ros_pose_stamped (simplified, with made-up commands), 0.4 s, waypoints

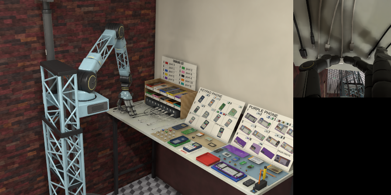R 558 330 14, -15 -10 -98, 21 -98 7, 8, tips 0 -18 158, 30 108 170, 0 13 160, -30 110 169. Camera -784 -1840 1063, 55 76 -34, 81 -58 1
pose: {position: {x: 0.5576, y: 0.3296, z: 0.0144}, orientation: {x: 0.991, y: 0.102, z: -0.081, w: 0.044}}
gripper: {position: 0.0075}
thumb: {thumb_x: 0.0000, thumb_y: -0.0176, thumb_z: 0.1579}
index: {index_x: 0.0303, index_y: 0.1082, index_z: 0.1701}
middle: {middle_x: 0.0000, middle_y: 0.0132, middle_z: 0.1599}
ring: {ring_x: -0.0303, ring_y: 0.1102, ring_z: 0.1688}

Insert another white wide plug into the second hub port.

pose: {position: {x: 0.5732, y: 0.3295, z: 0.0641}, orientation: {x: 0.927, y: 0.366, z: -0.047, w: 0.061}}
gripper: {position: 0.0000}
thumb: {thumb_x: 0.0000, thumb_y: -0.0076, thumb_z: 0.1520}
index: {index_x: 0.0303, index_y: 0.1086, index_z: 0.1695}
middle: {middle_x: 0.0000, middle_y: -0.0019, middle_z: 0.1509}
ring: {ring_x: -0.0303, ring_y: 0.1088, ring_z: 0.1694}
